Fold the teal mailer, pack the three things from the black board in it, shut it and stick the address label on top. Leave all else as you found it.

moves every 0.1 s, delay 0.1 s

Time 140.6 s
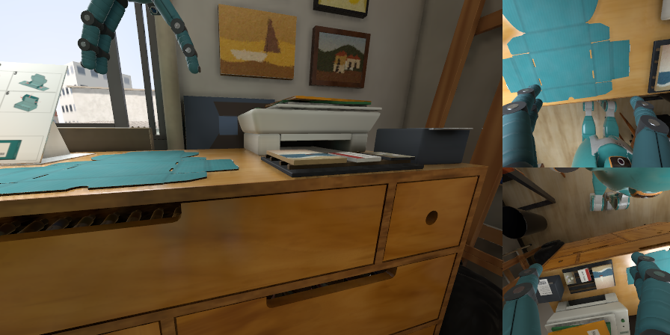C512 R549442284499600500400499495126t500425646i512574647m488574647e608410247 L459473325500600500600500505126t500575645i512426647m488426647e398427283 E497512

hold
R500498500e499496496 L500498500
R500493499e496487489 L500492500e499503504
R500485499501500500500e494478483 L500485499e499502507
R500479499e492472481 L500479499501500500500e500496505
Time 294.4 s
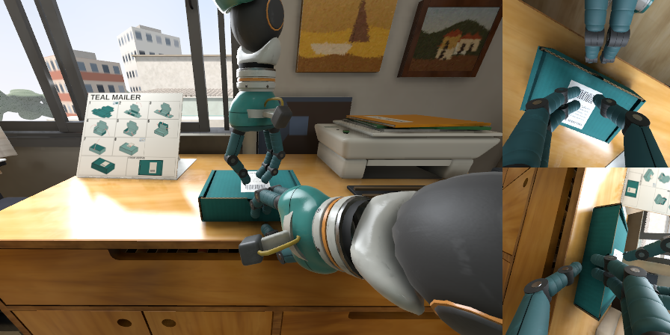C523 R506547309464554576477416549013t500485645i512515647m488515647e586544229 L503535325500600502409501459015t500517646i512485647m488485646e462429282 E500523

hold
hold
R500501499
R500501497
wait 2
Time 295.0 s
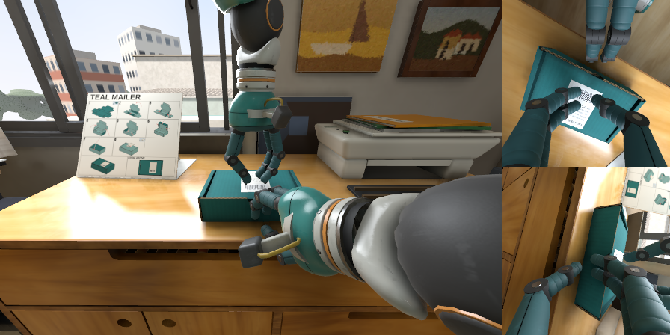C523 R506547308464554576477416549013t500485645i512515647m488515647e586544229 L503535325500600502409501459015t500517646i512485647m488485646e462429282 E500523

R503499499500501500500t500499500 L497497499500501499500t500501500i500499500m500499500
R519489496503506501500t500491500i500509500m500509500 L483481497503507497500t500509500i500491500m500491500
R537478494505512501500t500484500i500515500m500515500 L466467495505514494500t500515500i500485500m500485500
R548476504506515502500i500514500 L450473493506517492500t500513500
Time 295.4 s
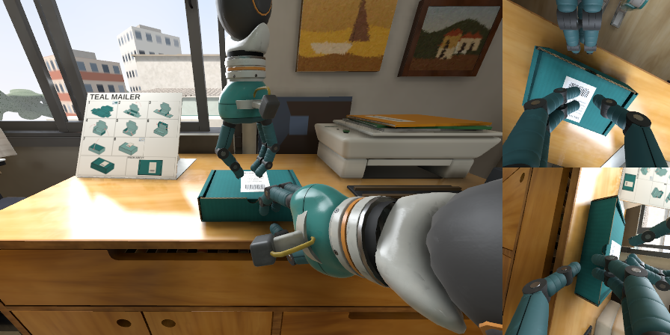C523 R512543307469552580481415548020t500481646i512518647m488518647e587544226 L497530324504600505406505466023t500521646i512481647m488481646e458425280 E500523

R551481519507516502500e517495491 L440489493506517492500
R553483527507516501500e516493497 L436498494506517492500e424494488
R551483526506515501500e512494498 L438499494505517493500e414509486
R532489516504510501500e506497498 L450499494504513495500e423519485
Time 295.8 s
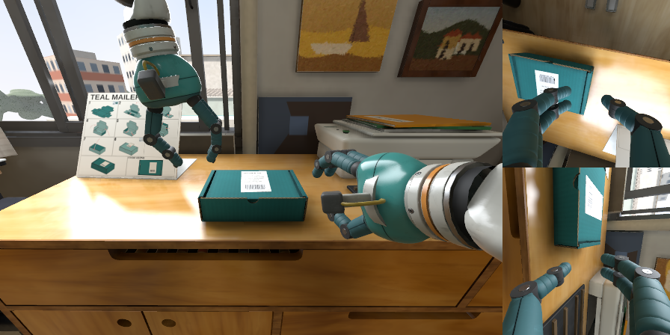C523 R538533316489542590495409542044t500469645i512530647m488529647e596542221 L469524322520597512402520496044t500531646i512470647m488470647e419417273 E500523

R514496507502505500500 L464500496503508496500e444519486
R504499502501502500500 L482500499502504498500e471511491
Le491505498
hold
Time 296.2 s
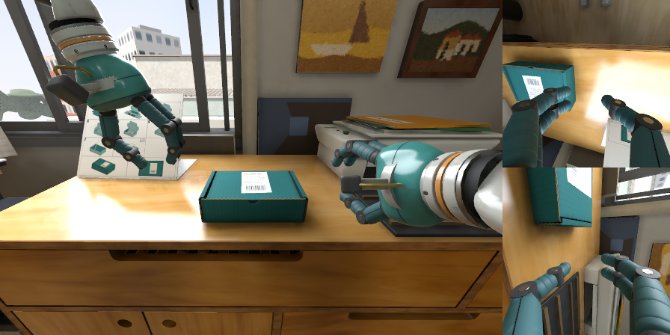C523 R542532318494541591497409540044t500469645i512530647m488530647e596542221 L460524321525596514403524505044t500531646i512470647m488470646e404423270 E500523

hold
hold
hold
hold
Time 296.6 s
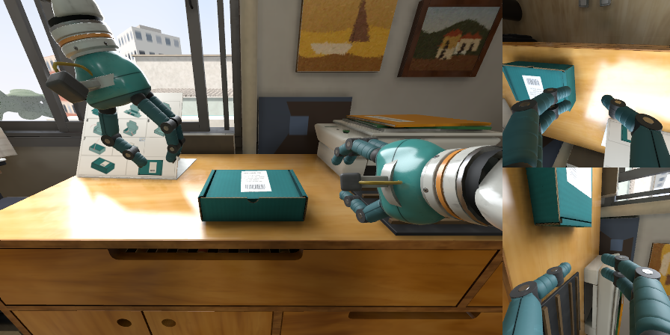C523 R542532318493541591497409540044t500469645i512530647m488530647e596542221 L460523321524596513403524505044t500531646i512470647m488470646e403422270 E500523

hold
hold
hold
hold
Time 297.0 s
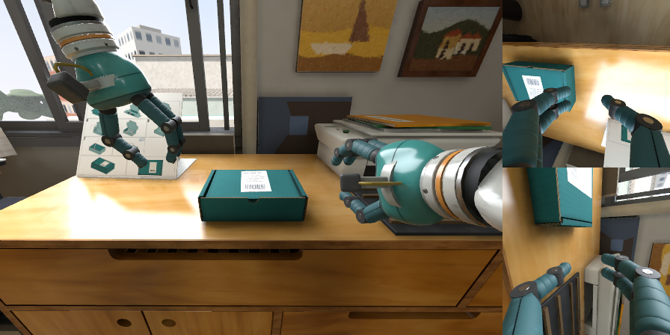C523 R541532318493541591497409541044t500469645i512530647m488530647e596542221 L460523321524596513403524504044t500531646i512470647m488470646e403422270 E500523

hold
hold
hold
hold
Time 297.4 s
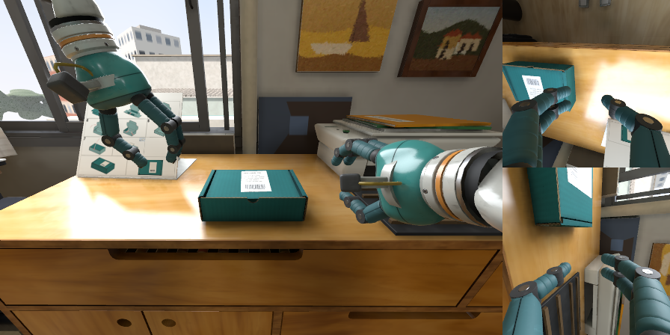C523 R541532318493541591497409541044t500469645i512530647m488530647e596542221 L460523321524596513403524504044t500531646i512470647m488470646e403422270 E500523

done
